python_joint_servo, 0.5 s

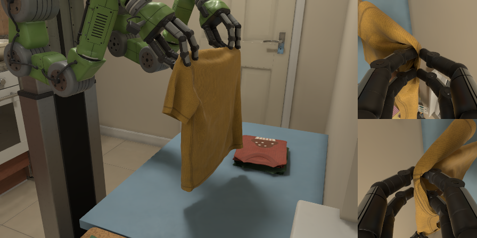R joints -4 -16 81 88 134 142 -49, 536 -127 430, 65 21 -73, -74 0 -67, 0, tips 19 -5 148, 18 8 149, -18 6 148, -18 -10 148. L joints -6 -12 76 91 130 146 -51, 537 113 430, 65 -21 -73, 74 0 67, 0, tips 18 9 147, 18 -7 148, -18 -6 148, -18 5 147. Torso joints 731. Base. Camera 930 -765 574, -51 78 -36, 84 55 0
right.servo_j([-0.065, -0.282, 1.420, 1.530, 2.342, 2.486, -0.863])
right.gripper.move(0.000)
right.move_thumb(0.019, -0.005, 0.148)
right.move_index(0.018, 0.008, 0.149)
right.move_middle(-0.018, 0.006, 0.148)
right.move_ring(-0.018, -0.010, 0.148)
left.servo_j([-0.106, -0.207, 1.327, 1.582, 2.272, 2.549, -0.886])
left.gripper.move(0.000)
left.move_thumb(0.018, 0.009, 0.147)
left.move_index(0.018, -0.007, 0.148)
left.move_middle(-0.018, -0.006, 0.148)
left.move_ring(-0.018, 0.005, 0.147)
torso.move(0.731)
base.move(0.000, 0.000, 0.000)

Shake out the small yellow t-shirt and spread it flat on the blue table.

right.servo_j([-0.049, -0.018, 1.228, 1.385, 2.473, 2.312, -0.766])
right.move_thumb(0.018, 0.025, 0.129)
right.move_index(0.018, -0.035, 0.118)
right.move_middle(-0.018, -0.035, 0.118)
right.move_ring(-0.018, 0.032, 0.119)
left.servo_j([-0.088, 0.053, 1.111, 1.464, 2.418, 2.356, -0.765])
left.move_thumb(0.018, -0.021, 0.130)
left.move_index(0.018, 0.033, 0.119)
left.move_middle(-0.018, 0.033, 0.119)
left.move_ring(-0.018, -0.035, 0.119)
